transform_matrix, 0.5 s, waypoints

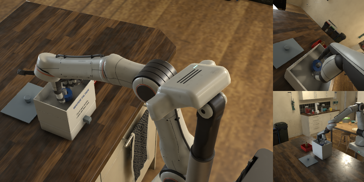R 643 -40 155, 0 1 -100, 48 -87 0, 30, tips 21 32 177, 21 103 178, 9 64 89, -15 61 79, -31 60 72. Base. Camera -265 636 1279, 44 -55 -71, -78 -63 0
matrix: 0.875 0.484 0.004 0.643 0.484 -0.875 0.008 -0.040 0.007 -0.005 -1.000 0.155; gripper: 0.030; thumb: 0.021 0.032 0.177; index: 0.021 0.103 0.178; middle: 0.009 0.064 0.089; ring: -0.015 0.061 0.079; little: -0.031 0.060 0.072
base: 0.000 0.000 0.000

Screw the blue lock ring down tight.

matrix: 0.907 -0.421 -0.008 0.643 -0.421 -0.907 -0.001 -0.039 -0.007 0.004 -1.000 0.154; gripper: 0.016; thumb: 0.024 0.051 0.173; index: 0.024 0.082 0.174; little: -0.031 0.059 0.072
